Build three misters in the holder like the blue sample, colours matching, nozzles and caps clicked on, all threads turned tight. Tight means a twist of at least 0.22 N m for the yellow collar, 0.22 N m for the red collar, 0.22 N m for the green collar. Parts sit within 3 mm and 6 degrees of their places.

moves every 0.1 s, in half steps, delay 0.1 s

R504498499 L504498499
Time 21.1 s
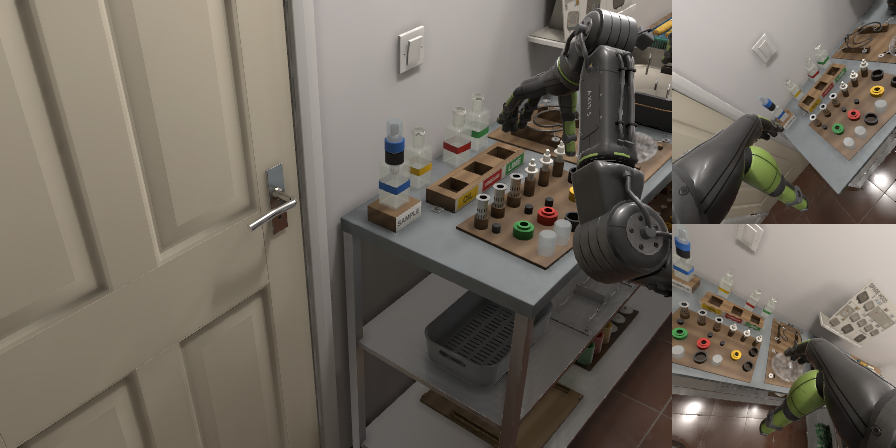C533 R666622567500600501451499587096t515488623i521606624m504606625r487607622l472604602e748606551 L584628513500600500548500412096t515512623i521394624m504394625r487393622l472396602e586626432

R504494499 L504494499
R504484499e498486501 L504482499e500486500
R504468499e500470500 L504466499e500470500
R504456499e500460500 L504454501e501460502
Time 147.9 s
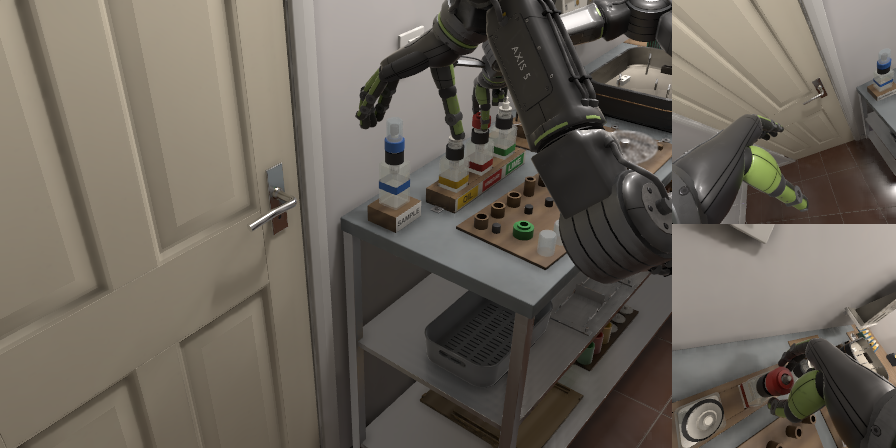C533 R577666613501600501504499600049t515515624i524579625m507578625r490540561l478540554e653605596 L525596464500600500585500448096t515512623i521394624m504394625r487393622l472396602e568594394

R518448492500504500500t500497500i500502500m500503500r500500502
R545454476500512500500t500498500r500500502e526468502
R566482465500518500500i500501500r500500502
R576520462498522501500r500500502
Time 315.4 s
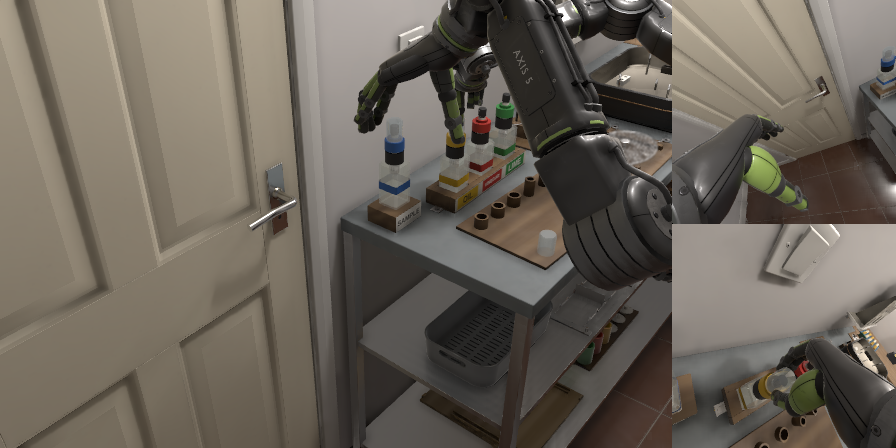C533 R560659595499600502504498600026t515527624i524568625m507568625r490543556l478542551e636599583 L525596460500600500586500449096t515512623i521394624m504394625r487393622l472396602e568594391

hold
R504500499
R504504501
R503506501
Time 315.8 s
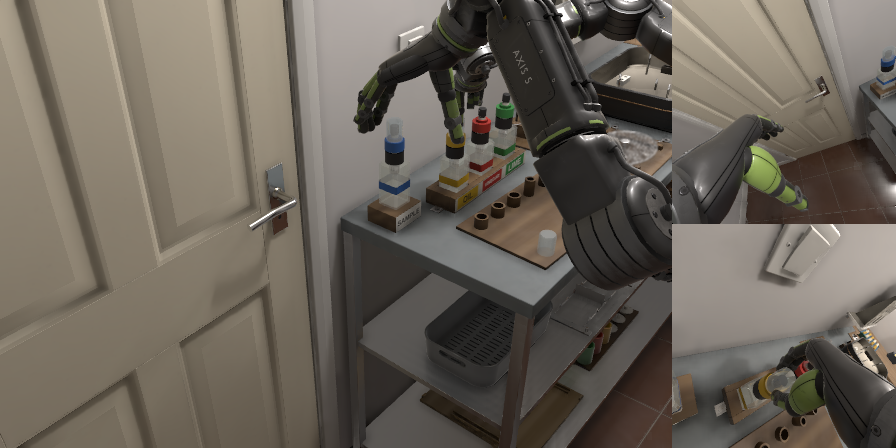C533 R560659595499600502504498600026t515527624i524568625m507568625r490543556l478542551e636599583 L525596461500600500586500449096t515512623i521394624m504394625r487393622l472396602e568594391

R503504501t503521494i498488497m500491497
Rt501507498i499496499m500497499
Rt500499500i500501500m500501500
Rt500497500i500503500m500503500
Rt500496500i500505500m500505500
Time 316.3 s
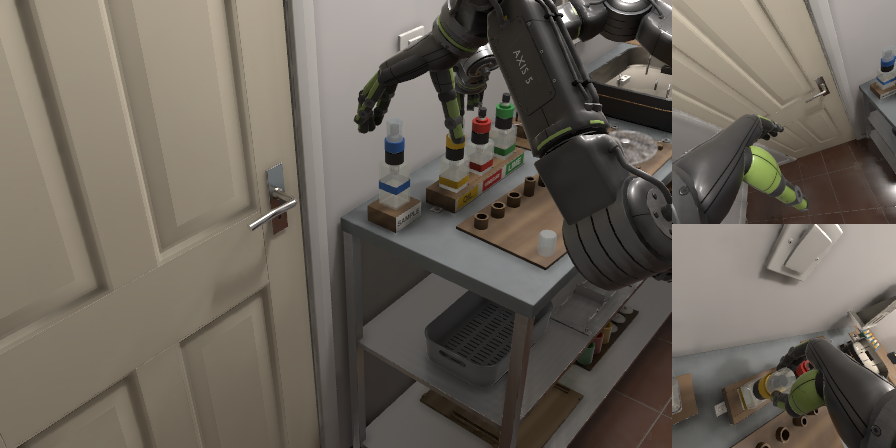C533 R560660595499600502504498600029t515525624i524569626m507569625r490543556l478542551e635599583 L525596460500600500586500449096t515512623i521394624m504394625r487393622l472396602e568594391

Rt500493500i500506500m500507500r500498504l500498504
Rt500495500i500504500m500505500r500499504l500499503
Rm500501500r500498507l501498506
R504492501t500498500i500502500m500501500l500499503
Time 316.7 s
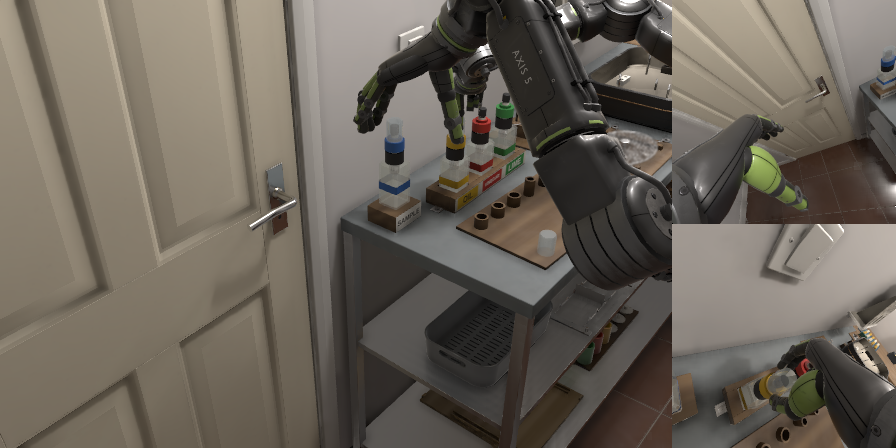C533 R560660595499600502504498600041t514519624i524575626m507576625r490541559l478540553e635600583 L525596461500600500586500449096t515512623i521394624m504394625r487393622l472396602e568594391

R504470501r500500504l500500502
R506444498t501498500i500502500m500502500r500500502l500500502
R515432482r500500502
R528436463e516460492
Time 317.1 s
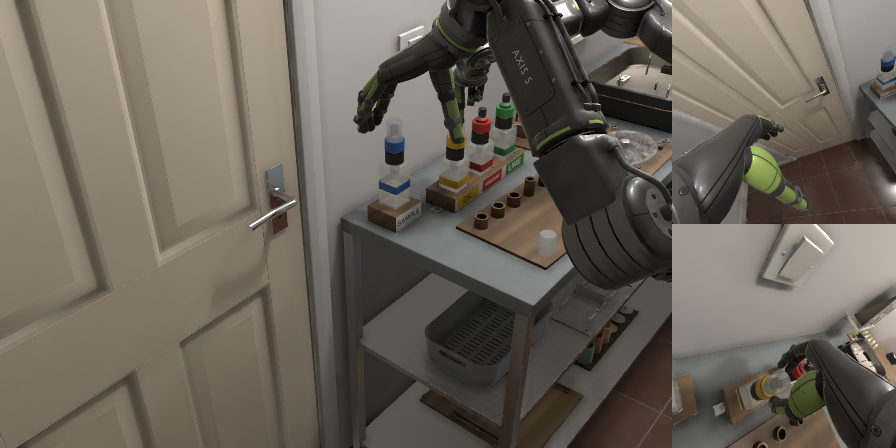C533 R560654595498600502504498600044t515517624i524576626m507577625r490541564l478540557e636597582 L525596461500600500586500449096t515512623i521394624m504394625r487393622l472396602e568594391

R543468441498500501500t500499500r500500501l500500502e518468498
R554508423497500499500e516484503
R555540420l501500501
R551556426
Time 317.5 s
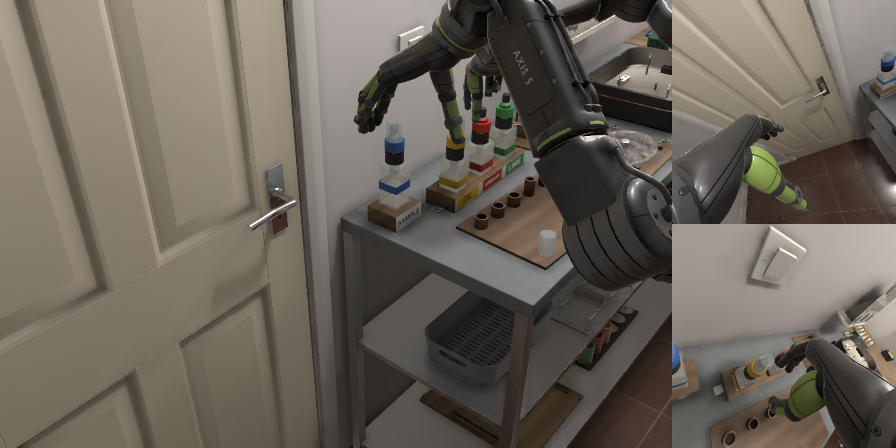C533 R569648582498600502504498600046t515516624i524577626m507577625r490541565l478539559e641590582 L525596460500600500586500449096t515512623i521394624m504394625r487393622l472396602e568595391

R550564428
R552566428
R552564428
R552562428
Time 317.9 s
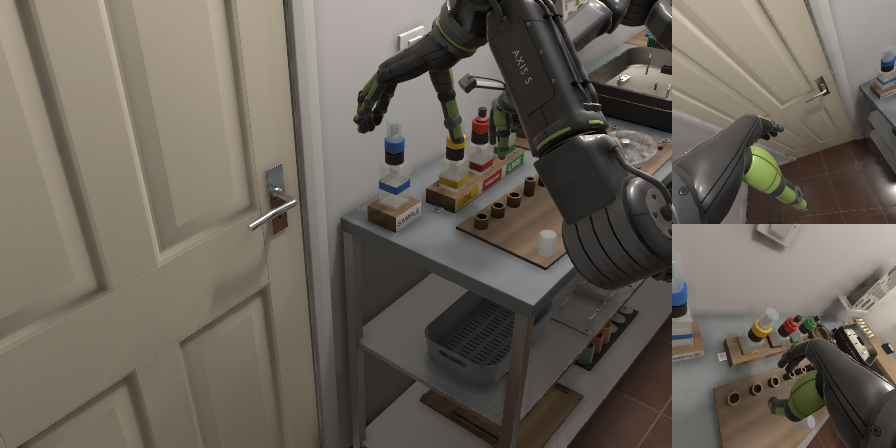C533 R579661566498600502504498600046t515516624i524577626m507577625r490541566l479539559e639593583 L525596461500600500586500449096t515512623i521394624m504394625r487393622l472396602e568594392

R552564428497500497500
R552564428
R550562428
R547558433
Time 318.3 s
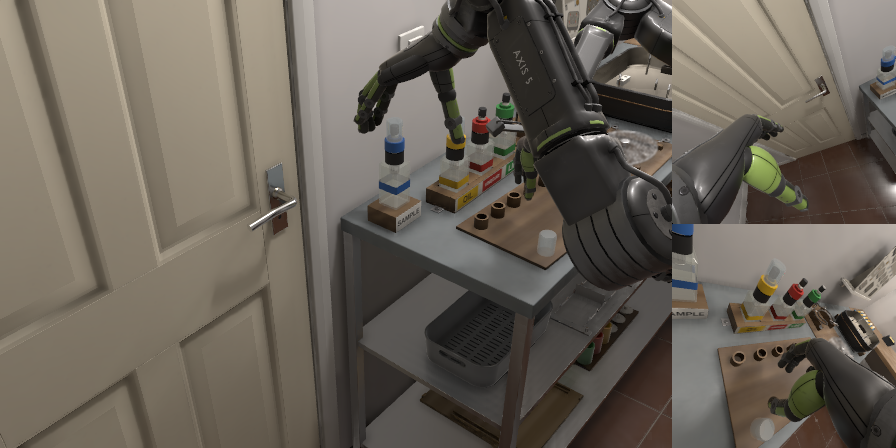C533 R590676550499600501504499600046t515516624i524577626m507577625r490541566l479539559e632599580 L525596460500600500586500449096t515512623i521394624m504394625r487393622l472396602e568594391

R539546447
R528532463e475516475
R515516482e486504484
R507502496e496500495
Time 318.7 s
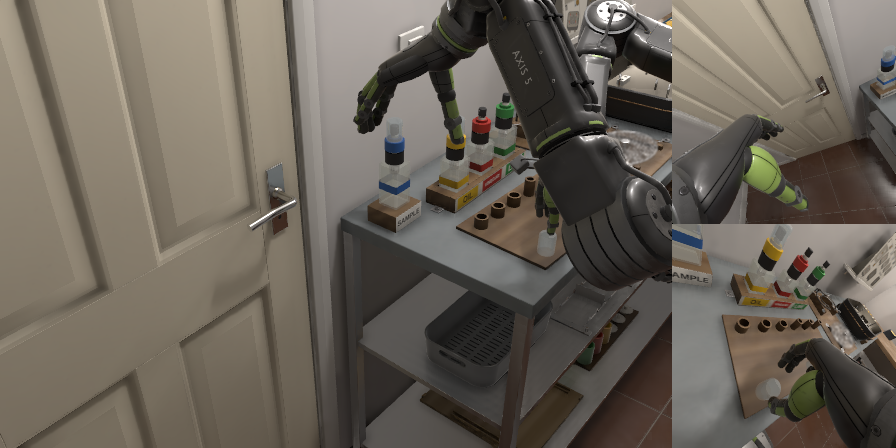C533 R598687538499600500504500600046t515516624i524577626m507577625r490541566l479539559e625605573 L525596460500600500586500449096t515512623i521394624m504394625r487393622l472396602e568594392

Re500502500
hold
hold
R503512503t500501500i500499500
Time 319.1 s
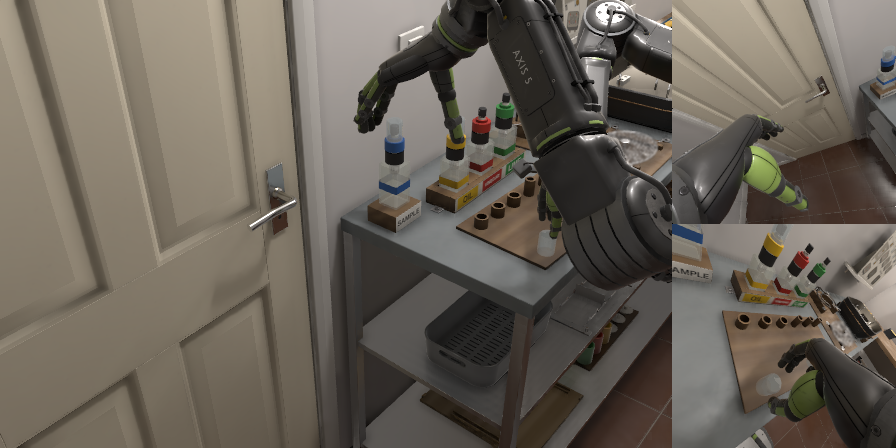C533 R599687537500600500504500600046t515516624i524577626m507577625r490541566l479539559e624605573 L525596461500600500586500449096t515512623i521394624m504394625r487393622l472396602e568594392

R503528503t500506500i499496500m499498500
R505534503t500501500i500499500m499500500
R503534501t500508499i499496499m500496499l500500499
R503530501t500499500i500501500m500499500l500499500
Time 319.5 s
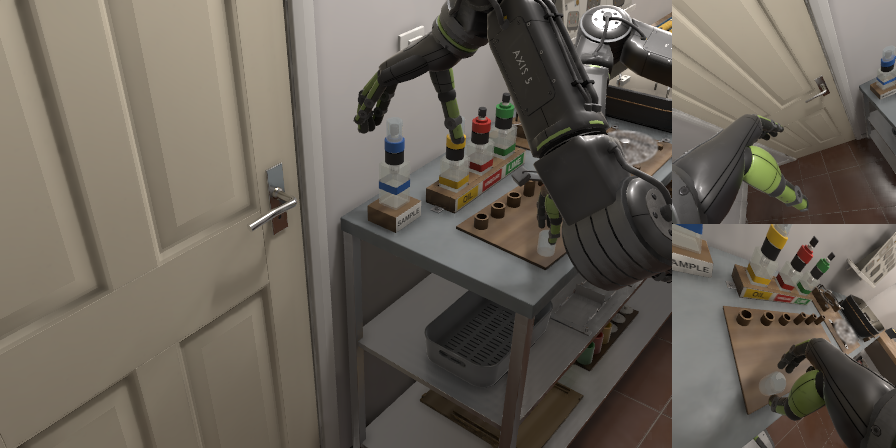C533 R599692537500600500504500600041t515519624i524574626m506576625r490541566l479539559e623608573 L525596460500600500586500449096t515512623i521394624m504394625r487393622l472396602e568594392

R503524501t500499500i500499500m500500501
R504514501t500503500i500497500m500499500
R504506499t500500501i500499500m500498500
R503500501t500505499i500498499m500497499l500501500
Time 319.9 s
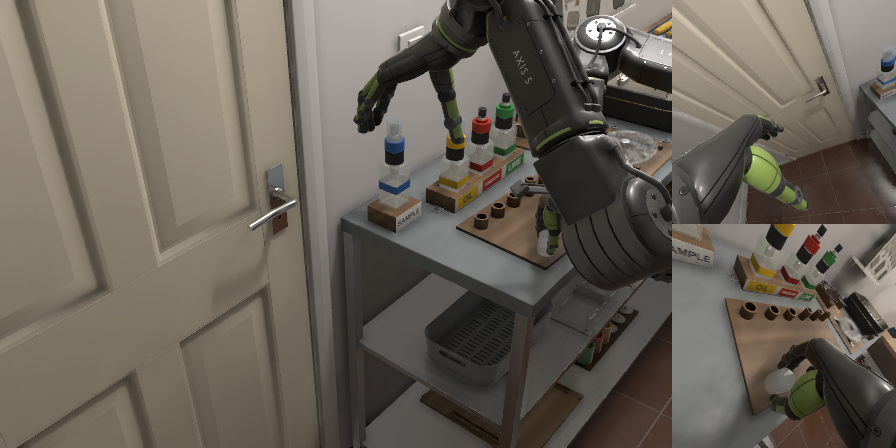C533 R599698537500600500504500600040t515520624i523573625m506575625r490541566l479539559e622612572 L525596461500600500586500449096t515512623i521394624m504394625r487393622l472396602e568594392

Rt500498500i500501500m500499500
hold
Rt500503501i500497501m500496501
Rt500504500
Rt500505500i500495500m500496500
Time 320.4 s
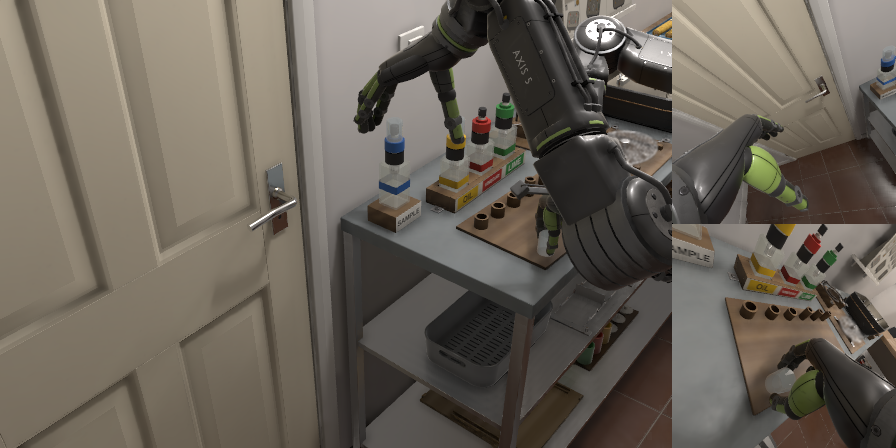C533 R599698538500600500504500600036t515521624i523572625m506573625r490541566l479540559e622612572 L525596461500600500586500449096t515512623i521394624m504394625r487393622l472396602e568594392

Rt500501500m500495500
Ri500499500m500494500
Rt500502500i500498500m500499500
Rt501513497i499494499m500497498r500500499l500500499
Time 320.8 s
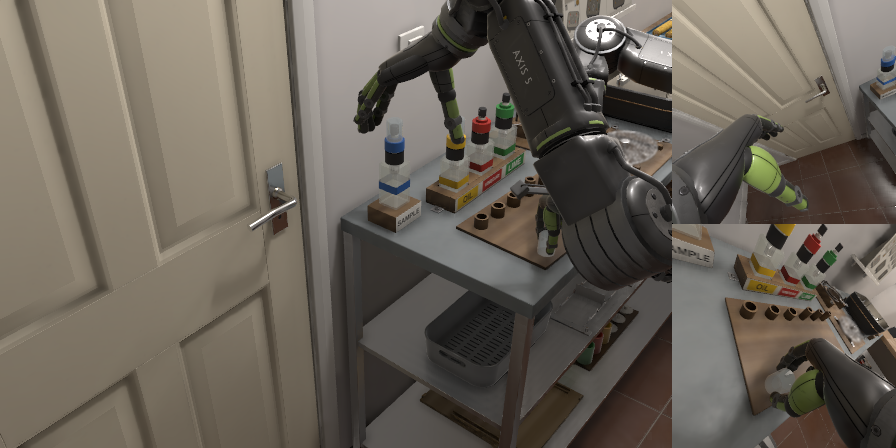C533 R599698538500600500504500600030t515523625i524569626m506568626r490541566l479540559e622612572 L525596460500600500586500449096t515512623i521394624m504394625r487393622l472396602e568594392

Rt502523493i499489497m500493496r500500497l500500497
R503496501m500491496l501500497
R499478515t502521494i499488497m500490497r500500497
R494456534503502501500i498487496r500500497l501501498
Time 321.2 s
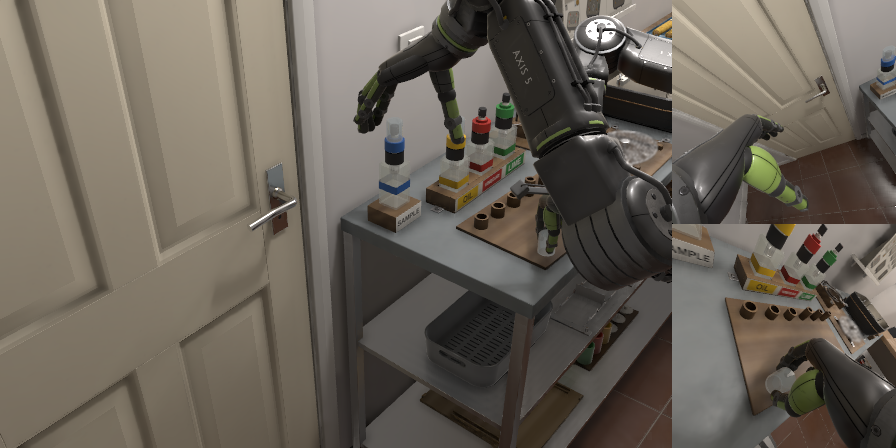C533 R599698538500600500504500600027t515526624i524568626m506568625r490541563l479540557e622612572 L525596460500600500586500449096t515512623i521394624m504394625r487393622l472396602e568594392

R491444560t502521494l500500498
R488442582503500503500t502522493m499489496r500500497l500500498
R486440591t502523493r500500497l500500498
R485440592503500503500l500501498
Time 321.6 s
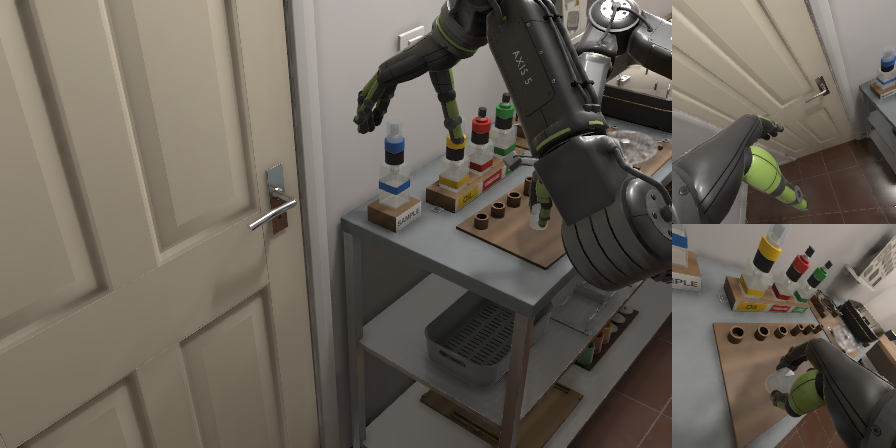C533 R596687550498600502505498600027t515526624i524568625m506568625r490541560l479540555e631604580 L525596460500600500586500449096t515512623i521394624m504394625r487393622l472396602e568594392

R484440590504500505500t503524493i498487497m500489496r500501498l500501498
R484442590504500505500t503524492l500501498
R485442592503500503500t503525492i498486496m500488495r499501498
R485440592503500503500r499501499l500501499
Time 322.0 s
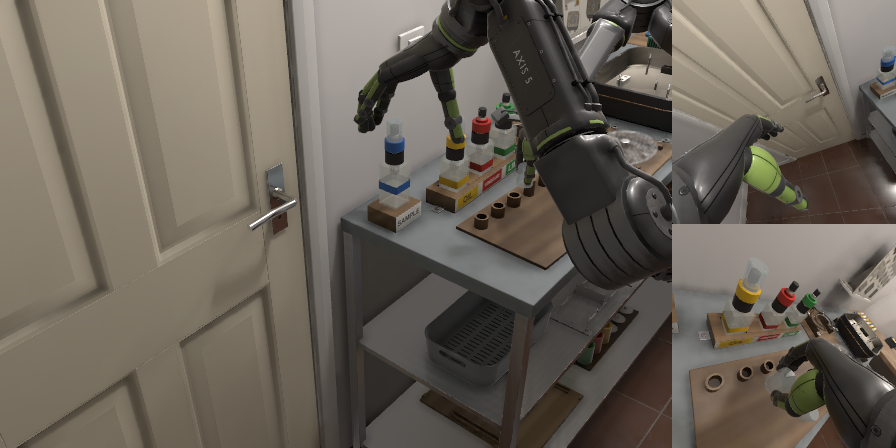C533 R592674570496600504505497600027t515526624i524568626m506567625r490541558l478541552e646596589 L525596461500600500586500449096t515512623i521394624m504394625r487393622l472396602e568595392

R485440592504500505500t503526491e548478516
R485442592504500505500
R484442590506500504500t503527491i498485496r500501499
R486444585t503528490i498484495m500487495
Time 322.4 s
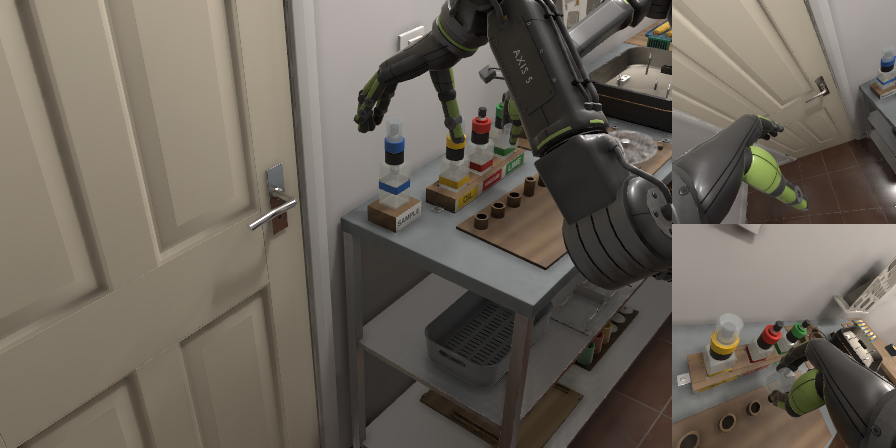C533 R588661590493600506505495600027t515526624i523568626m506567625r490542556l478542551e657592593 L525596461500600500586500449096t515512623i521394624m504394625r487393622l472396602e568594391

R490454569503500503500
R493466549
R498482524
hold
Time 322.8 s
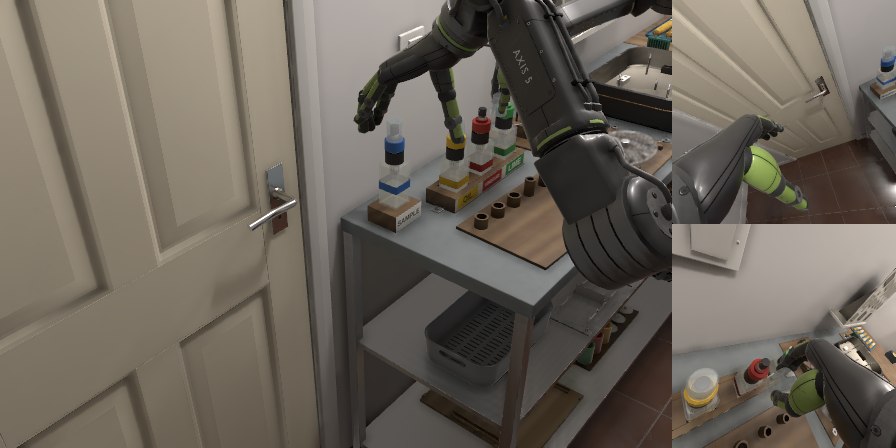C533 R585652606492599508505493600026t515526624i524568626m506567625r490543556l478542551e662591595 L525596461500600500586500449096t515512623i521394624m504394625r487393622l472396602e568594391

R502498499503500501500
hold
hold
hold
